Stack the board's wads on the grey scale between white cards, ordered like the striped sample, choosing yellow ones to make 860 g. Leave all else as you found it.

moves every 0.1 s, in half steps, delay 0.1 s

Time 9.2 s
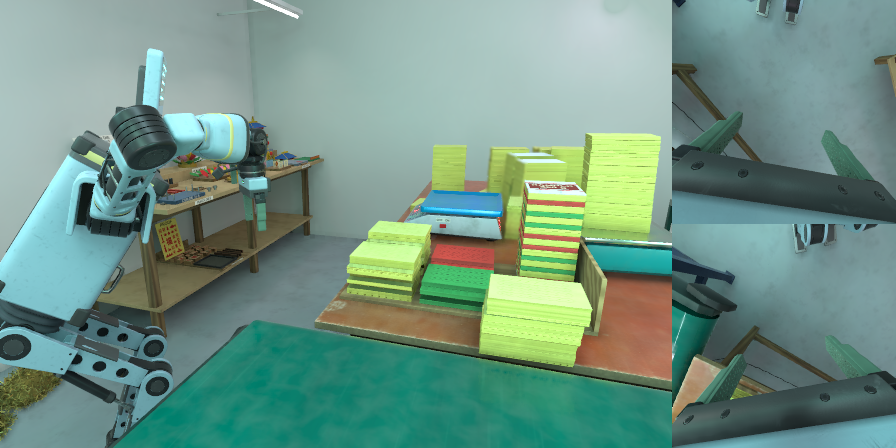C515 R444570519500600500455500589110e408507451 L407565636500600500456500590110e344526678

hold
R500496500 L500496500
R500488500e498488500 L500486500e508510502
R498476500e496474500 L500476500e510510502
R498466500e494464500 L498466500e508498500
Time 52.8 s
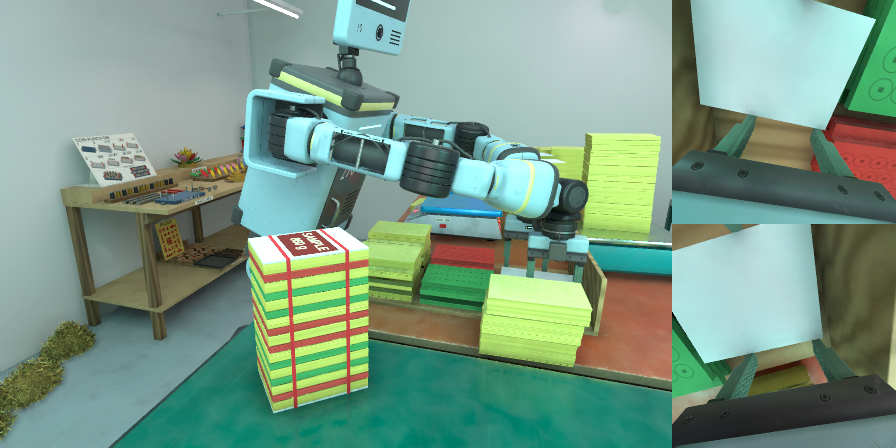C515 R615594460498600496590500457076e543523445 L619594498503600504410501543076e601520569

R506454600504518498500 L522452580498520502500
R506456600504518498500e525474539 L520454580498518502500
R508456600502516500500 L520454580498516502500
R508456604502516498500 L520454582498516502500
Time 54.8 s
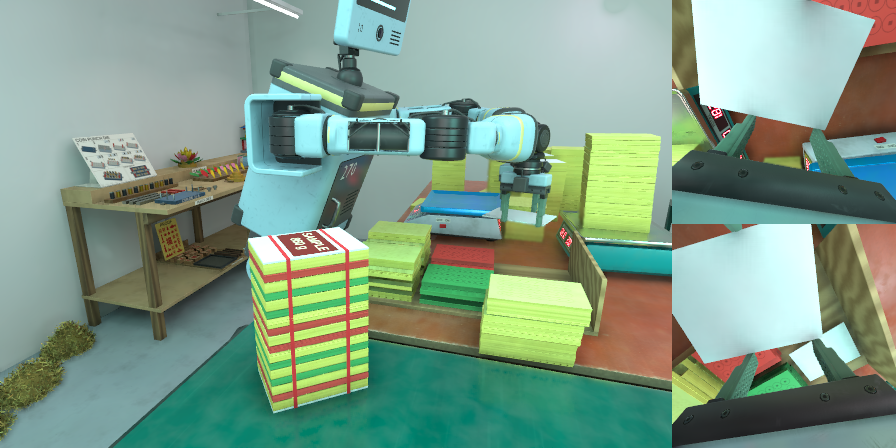C515 R619571512497600497575500433076e556511475 L632570548504600504425500566076e607505620

B490524536
B488529542
B487532546
L494498494 B486533550
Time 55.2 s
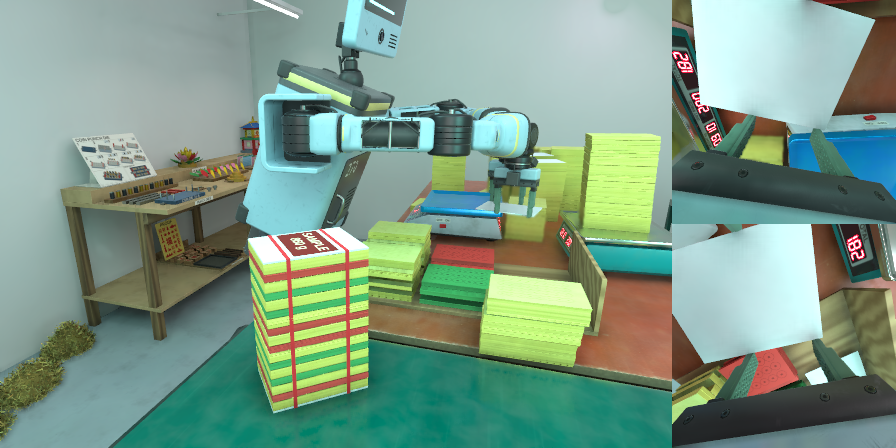C515 R623571539497600496581500442076e564511493 L632570576503600505418500558076e600505643

B486533550
B486533549
B487531546
B488528543
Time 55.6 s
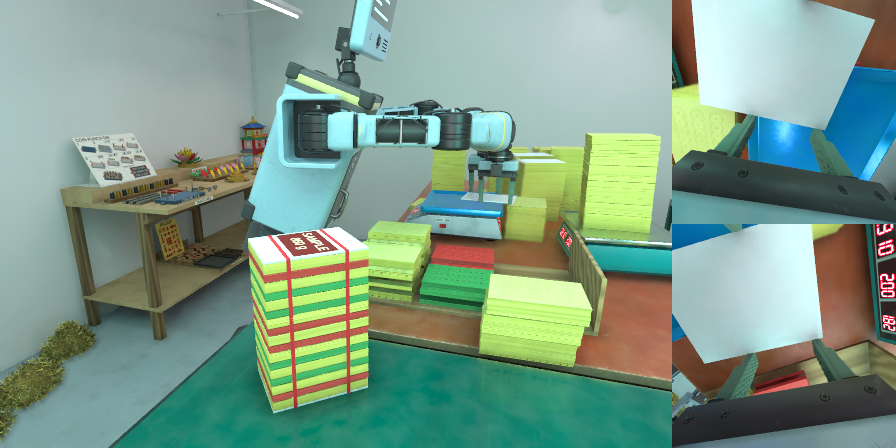C515 R623570576498600496589500455076e572511522 L627570614502600505411500545076e585505675

B490525537
B492520530
B495514521
B497508512
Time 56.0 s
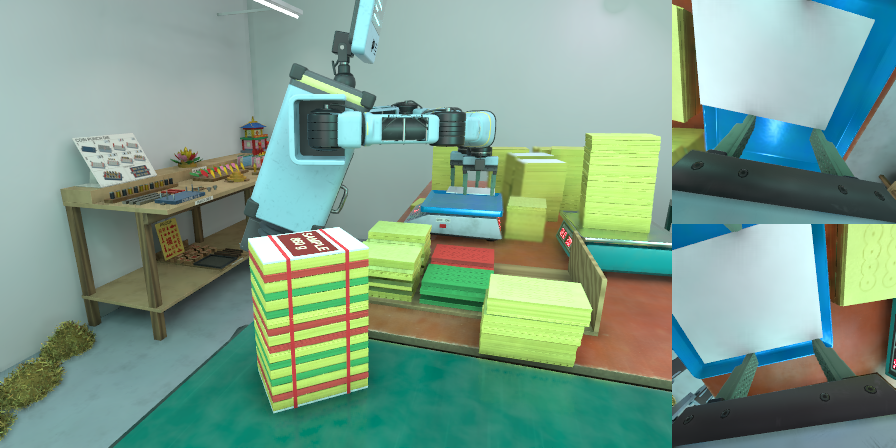C515 R620570604498600495594500466076e576511544 L619570642502600505406500534076e570505698

hold
hold
B500500500
hold
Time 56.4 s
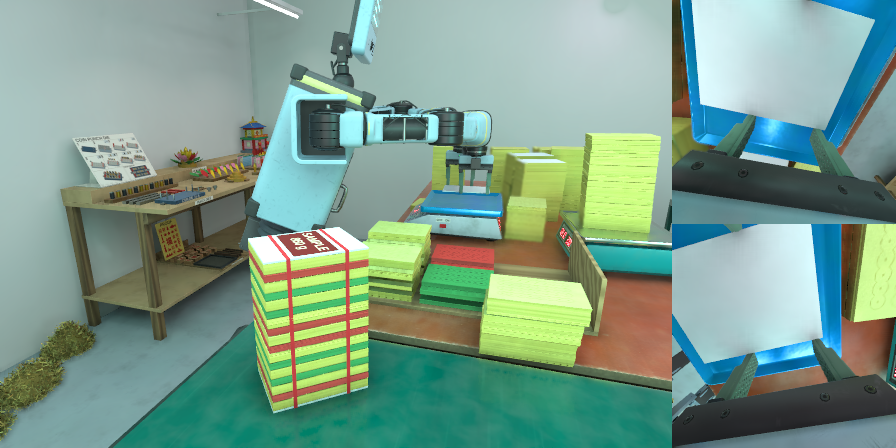C515 R619570608498600495595500468076e576511548 L617570647502600505405500532076e567505702

hold
hold
hold
R498524508 L496524488
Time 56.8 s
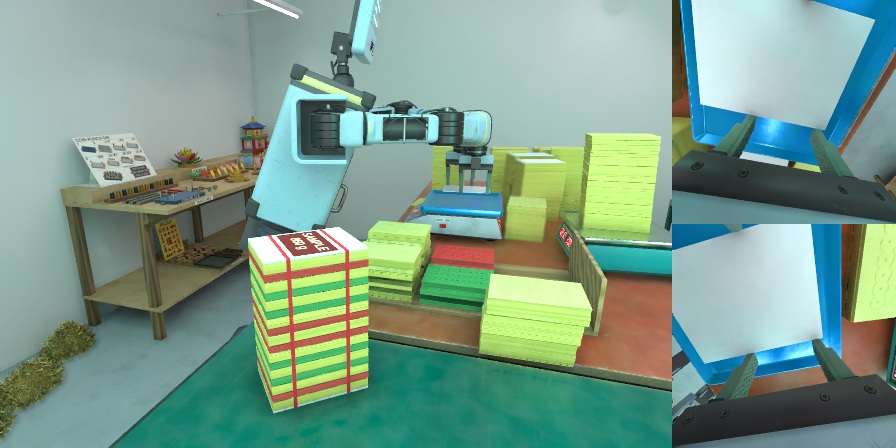C515 R619570608498600495595500468076e576511548 L617570647502600505405500532076e567505702

R498550508 L496548490
R498554508 L496552490
R500542508 L498542490
R498530508 L498532490
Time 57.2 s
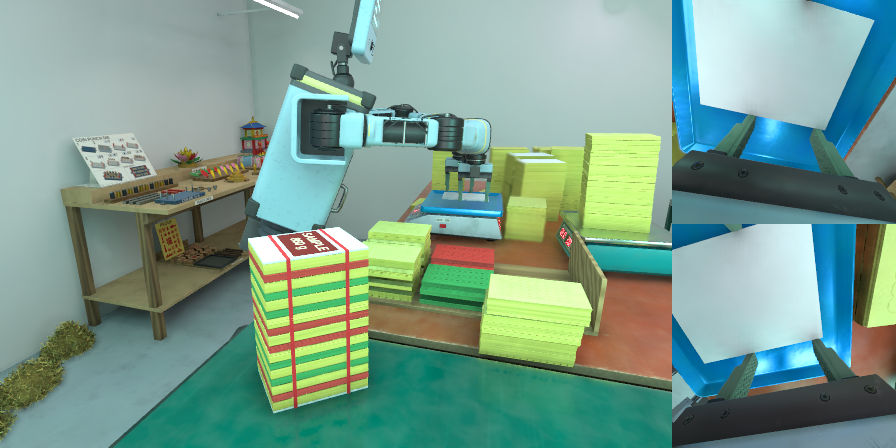C515 R618579608498600495595500468076e576516548 L617578647501600505405500532076e567509702

R498522508 L496524492
R498512504 L500510496
R496504498 L502504502
R494506492 L504504508
